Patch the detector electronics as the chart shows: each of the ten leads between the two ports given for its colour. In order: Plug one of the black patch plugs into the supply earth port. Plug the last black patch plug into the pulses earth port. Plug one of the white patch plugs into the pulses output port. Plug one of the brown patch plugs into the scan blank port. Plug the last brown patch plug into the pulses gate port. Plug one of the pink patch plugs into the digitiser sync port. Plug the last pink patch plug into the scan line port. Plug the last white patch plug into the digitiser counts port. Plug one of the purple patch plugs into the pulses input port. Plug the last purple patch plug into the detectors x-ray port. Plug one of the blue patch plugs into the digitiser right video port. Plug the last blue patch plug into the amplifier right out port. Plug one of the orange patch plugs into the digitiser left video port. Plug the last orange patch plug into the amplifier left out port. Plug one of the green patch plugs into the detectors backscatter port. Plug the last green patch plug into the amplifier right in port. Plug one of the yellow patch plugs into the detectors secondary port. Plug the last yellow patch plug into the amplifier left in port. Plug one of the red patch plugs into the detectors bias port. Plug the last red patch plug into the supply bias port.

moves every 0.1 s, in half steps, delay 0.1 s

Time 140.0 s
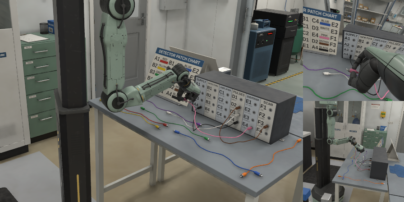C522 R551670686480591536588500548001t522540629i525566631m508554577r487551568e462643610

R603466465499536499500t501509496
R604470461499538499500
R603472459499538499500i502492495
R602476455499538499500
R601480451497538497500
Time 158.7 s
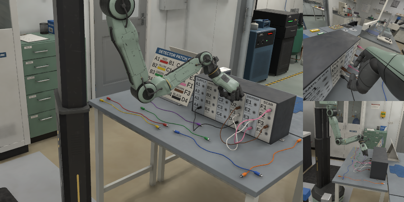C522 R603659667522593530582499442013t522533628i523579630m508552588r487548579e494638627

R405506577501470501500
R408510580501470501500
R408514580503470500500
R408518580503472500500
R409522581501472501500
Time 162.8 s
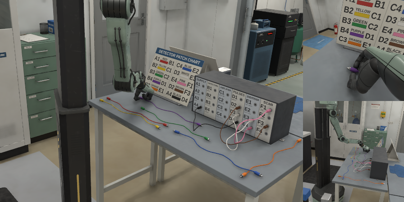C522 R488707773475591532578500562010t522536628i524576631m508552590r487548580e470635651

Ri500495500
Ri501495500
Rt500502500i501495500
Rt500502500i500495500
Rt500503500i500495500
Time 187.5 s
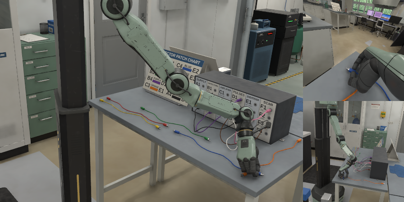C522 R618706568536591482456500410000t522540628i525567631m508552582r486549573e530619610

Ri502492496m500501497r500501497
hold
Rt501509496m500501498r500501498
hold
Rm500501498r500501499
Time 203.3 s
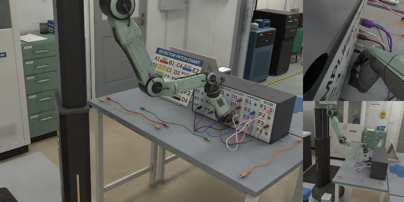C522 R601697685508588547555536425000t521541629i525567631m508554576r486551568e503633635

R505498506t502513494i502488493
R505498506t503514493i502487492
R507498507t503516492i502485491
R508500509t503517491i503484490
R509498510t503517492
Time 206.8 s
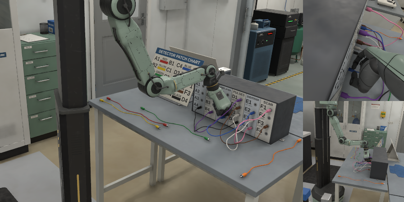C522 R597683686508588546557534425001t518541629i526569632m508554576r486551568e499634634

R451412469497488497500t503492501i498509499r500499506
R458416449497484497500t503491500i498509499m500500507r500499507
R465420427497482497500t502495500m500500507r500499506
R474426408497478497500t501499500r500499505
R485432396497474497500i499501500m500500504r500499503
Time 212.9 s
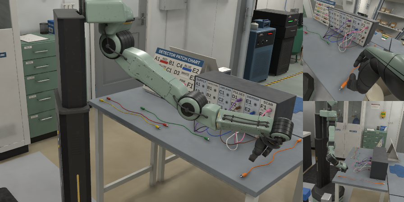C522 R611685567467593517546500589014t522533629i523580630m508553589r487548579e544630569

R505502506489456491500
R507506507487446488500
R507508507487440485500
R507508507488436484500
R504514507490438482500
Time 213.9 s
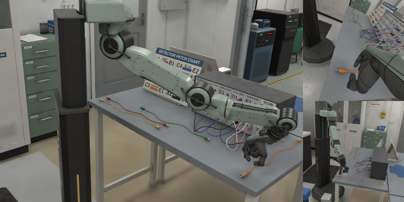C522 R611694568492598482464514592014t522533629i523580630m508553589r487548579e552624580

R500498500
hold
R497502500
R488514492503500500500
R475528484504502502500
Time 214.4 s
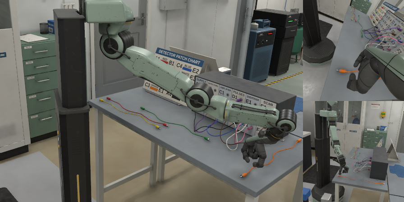C522 R611695567492598482464514592014t522533629i523580630m508553589r487548579e551625580

R473542484
R477548489503502500500
R486540494
R496528498
R500514500
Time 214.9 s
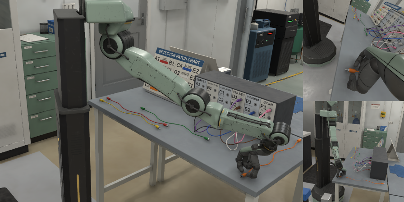C522 R605706564491598485465511593014t522533629i523580630m508553589r487548579e548630578

R501502501500500500500
hold
R500500500t500504500i500497500
Rt501505500i501495500
hold
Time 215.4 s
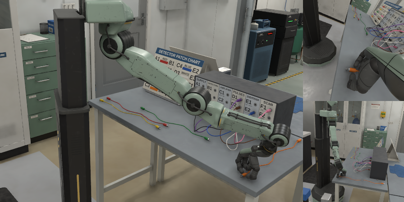C522 R605707564491598485465511593012t522535629i523578630m508553589r487548579e549628577

Ri500495500
Rt500501500i500495500
Rt500501500i501495500
Rt500502500i501495500
Rt500503500i501495500
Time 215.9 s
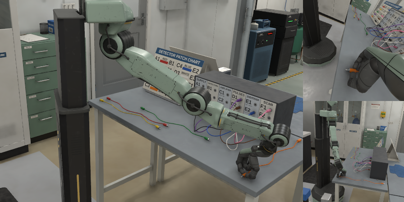C522 R605707564491598485465511593004t523538629i524571631m508553589r487548579e549628577

Rt499504500i500495500
Rt500502498i500498498m500500499
Rt501505497i501496497m500500496r500501497
Rt501507495i501494495r500500496
Rm500500496
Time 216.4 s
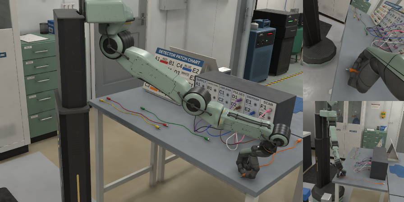C522 R605707564491598485465511593001t523540628i525568630m508553587r486549578e549628577

Rt500508497i501492497m500500496r500500497
Rm500500496r500500497
Rm500500496r500500497
Rm500500496r500501497
R500496500m500500496r500501497
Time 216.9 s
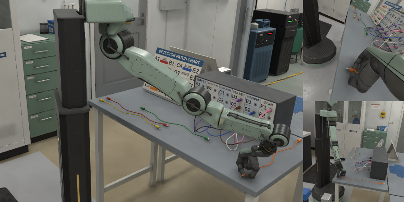C522 R605707564491598485465511593000t523541628i524568631m508553581r487548573e549628577

R500488500e501484499
R500476500i502492496m500501497r500501497e503468500
R500464500e501458499
R499456501e499460501
R500446500r500502499e496464501
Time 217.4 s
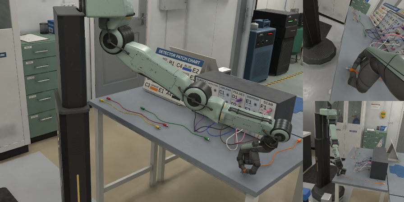C522 R605700564491598485465511593001t523541628i525568631m508554576r486550568e549623577

R500448500e496466501
R500456500e499462501
R499460501e500458500
R499460501e501456499
R500456500e500456500
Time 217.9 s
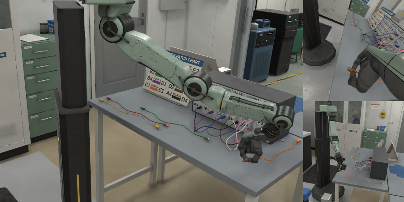C522 R605687564491598485465511593001t523541628i525568631m508554576r486552568e548612577

R500456500e500458500
R500456500e500458500
R500458500e500458500
R500460500e500458500
R499462501e500458500
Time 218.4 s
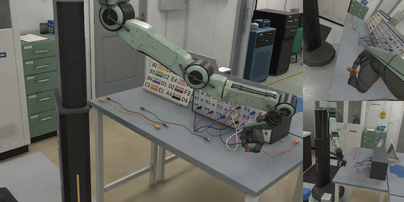C522 R605675564491598485465511593001t523541628i525568631m508554576r486552568e548600577

R500462500e501454499
R500468500e504452499
R500476500e504460499
Re501480499
hold
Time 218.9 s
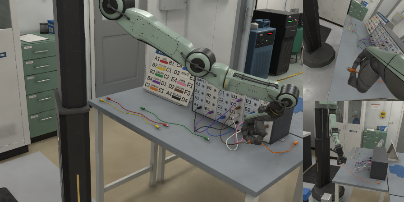C522 R605667564491598485465511593001t523541628i525568631m508554576r486552568e549588577

hold
hold
hold
R496496501504508499500
R493494501508516500500
R493494501510520499500
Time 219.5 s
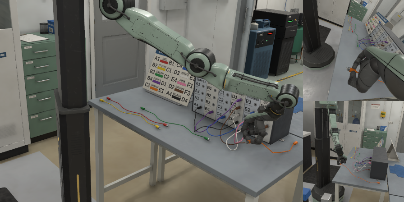C522 R605667564491599487468510594001t523541628i525568631m508554576r486552568e548589577

R494494500511522498500
R490496501513526497500
R489494502513530497500
R484492501516536494500
R483488502517540493500
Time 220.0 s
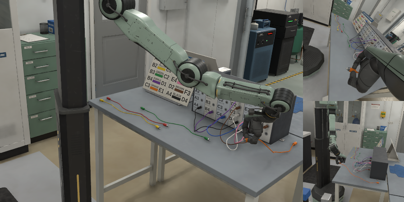C522 R603665565491600499491500600001t523541628i525568631m508554576r486552568e540599574

R479488503516540491500t500507498i501492495
R477486504513542488500
R476486506513542488500
R475484508512542487500
R474482510509542486500
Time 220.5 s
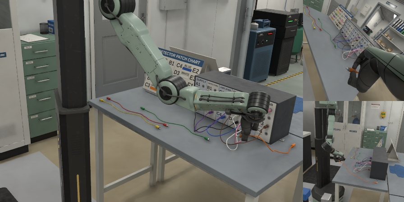C522 R598661567504599515529485595001t523541629i525568631m508554576r486552568e521618575

R470478511508542488500
R464472513508540491500
R458464519507540493500
R449450527510538499500
R443440535515536505500
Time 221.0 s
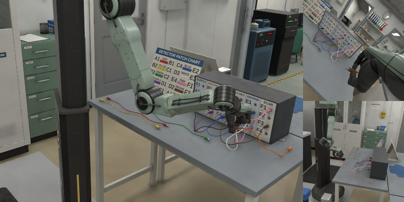C522 R590654570520597517561474575001t523541629i525568631m508554576r486552568e499633585

R439430546522528513500
R442424555527522519500
R451422562527524519500
R462424574526526517500
R479432588519532518500
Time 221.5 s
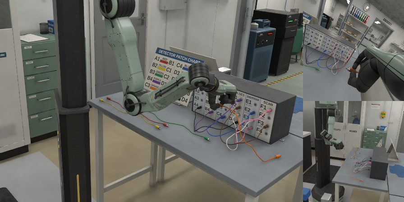C522 R574634584516594530582471549001t523541629i525568631m508554576r486552568e488638592

R499444595512538516500
R515466586503536513500
R527486572498532510500
R533496564498532510500
R541508558498534510500
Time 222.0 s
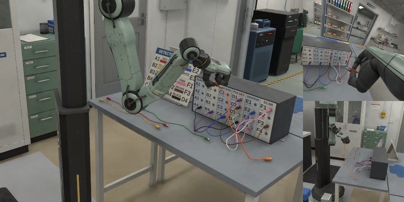C522 R575621609514594532597481514001t523541629i525568631m508554576r486552568e487640603

R546520555495534510500
R551528554495534510500
R557540551497538511500
R564552550497542511500
R567564548498546507500
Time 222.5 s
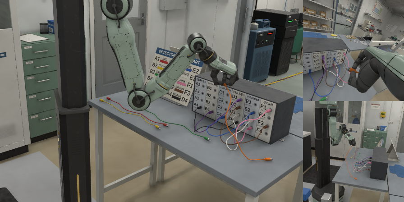C522 R587628623512596525598492483001t523541629i525568631m508554576r486552568e491639611

R570574545498550504500
R566578541497552505500
R560574537494552505500
R555570532493548507500
R548564527492542509500
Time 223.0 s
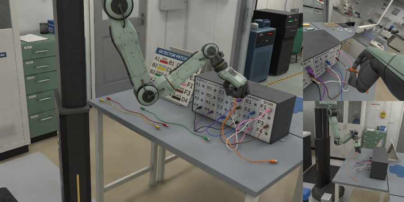C522 R605647634515598516580497440001t523541629i525568631m508554576r486552568e498637621

R543558524492534512500
R538550522494526511500
R531538520497518508500
R520526514498508504500
R512514508
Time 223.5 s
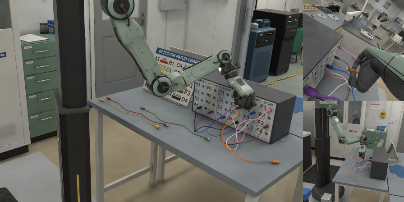C522 R616662641509599506559500419001t523541629i525568631m508554576r486552568e512629630

R505506503
hold
hold
hold
hold
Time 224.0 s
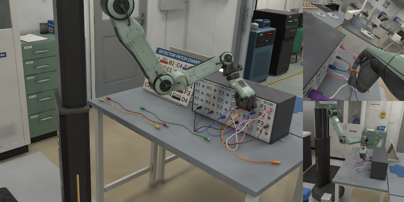C522 R618664642508599506558500419001t523541629i525568631m508554576r486552568e514628631

hold
hold
hold
hold
hold
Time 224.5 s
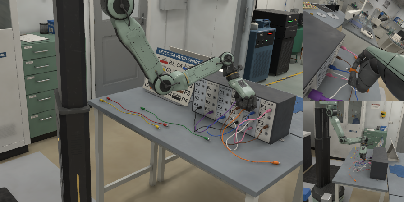C522 R618664642509599506558500419001t523541629i525568631m508554576r486552568e514628631

hold
hold
hold
hold
hold
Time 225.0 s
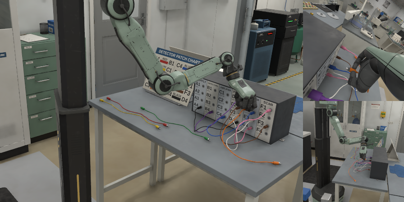C522 R618664642509599506558500419001t523541629i525568631m508554576r486552568e514628631

hold
R509500508500502500500t500508496i502490493
R517498517t501513494i503485490r500499500
R522498518t501514493
R520500517501500499500t500515493i503483489
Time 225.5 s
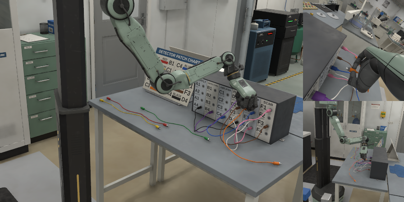C522 R620664644509599506558500418000t523541629i525567631m508554576r486552568e516627632

R520500517
R517500517
R520498517500500497500
R520498517
R515500514501500499500
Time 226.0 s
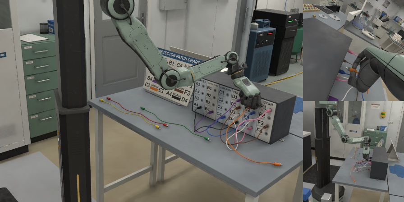C522 R626664649510599507558500418000t524542629i526567631m508554576r486551568e521623635

R511498509
R507500507
R505500506
R507500505
R507498505
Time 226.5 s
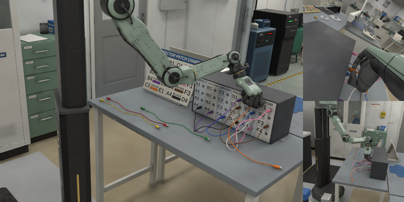C522 R629664651510599507558500418000t524542629i526567631m508554576r486551568e523621637

R504498504
R504498504
R502500506
R504500507
R505498506
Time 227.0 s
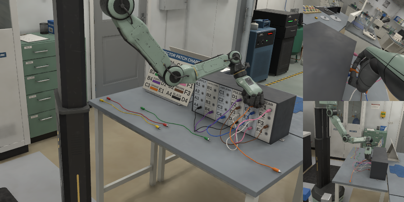C522 R629664652510599507558500418000t523542629i526567631m508554576r486551568e524620637

R507498507
R507500507
R508500509
R508498509
R509498510t504514494r500501500
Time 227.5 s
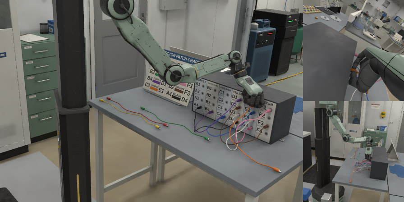C522 R630664653510599507557500418000t521542628i526567631m508554576r486551568e525619638

R511500512
R512498513
R513498515
R513500515
hold
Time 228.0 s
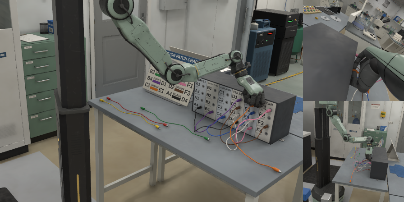C522 R631664654510599507557500418000t519542628i526567631m508554576r486552568e526618638

hold
hold
R504498504500500500500t505511496i501487492
R501496499500502500500t502504499i500495498
R495478486500508500500t500500499i501500500
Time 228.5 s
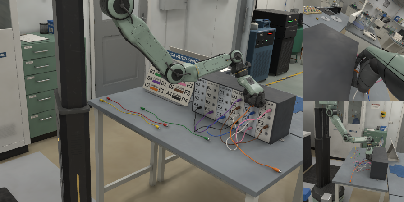C522 R632664654510599508557500418000t519542628i525567631m508554576r486552568e527617639

R489458467500516497500t500499500i501501500
R487454428503528495500i501501499
R488466393505540490500t501496500i500506500m500499505r500498504
R493480378505544490500t502493501i499509500m500498508r500497508
R497492379503542492500t502490501i498511500m500498509r500497508
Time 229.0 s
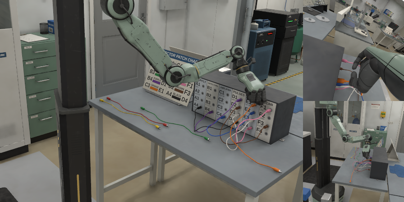C522 R630655640517598507539500408002t520541628i526569631m508553577r486552568e526620634

R500498380502542490500t502493501m499500507r500499506
R499500378499542490500t501498500m499501505r500499504
R499504378499542490500i499501499m500501504r500500503
R501506378498542489500
R507510384496544490500r500500501
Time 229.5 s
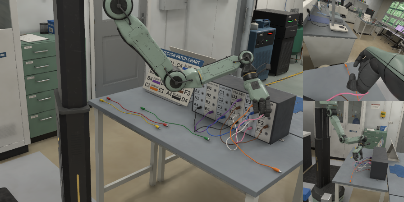C522 R630654606528596501499501400015t522533629i524580631m508552588r487548578e527621622

R509516396496542490500
R512522423496534490500
R513524454498524494500
R507514481497512497500
R502504496
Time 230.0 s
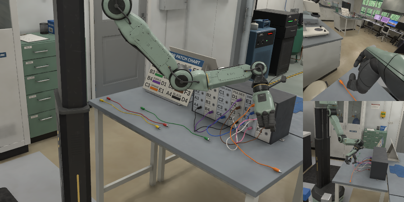C522 R633659580535593488466501406014t522533629i523580630m508553589r487548579e534616614

hold
hold
hold
R500508500e503508500
R500522500e503522500
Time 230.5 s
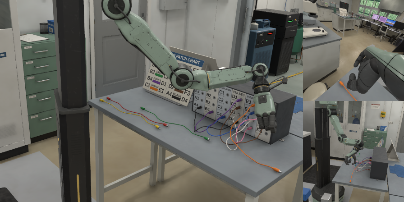C522 R633660580535593487464500407014t522533629i523580630m508553589r487548579e535615614

R500538500e500534500
R500548500e500538500
R500544500e500538500
R500538500e501538501
R500538500e501538501
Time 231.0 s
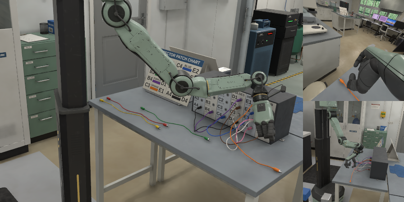C522 R633670580535593487465500407014t522533629i523580630m508553589r487548579e535624614

R500536500e501538501
R500536500e501538501
R500538500e500538500
R499538501e500538500
R499530501e501536501
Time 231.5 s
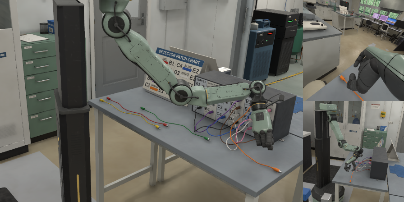C522 R633681580535593487465500406014t522533629i523580630m508553589r487548579e535634614

R500514500e503528500
hold
hold
hold
hold
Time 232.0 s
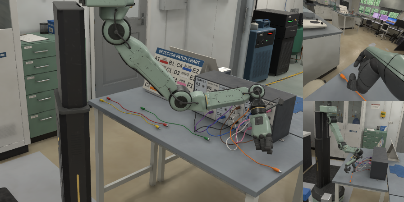C522 R633684580535593487464500407014t522533629i523580630m508553589r487548579e535640614

R490524504499500499500
R484546506498500494500
R496550501
R510540496
R510522496
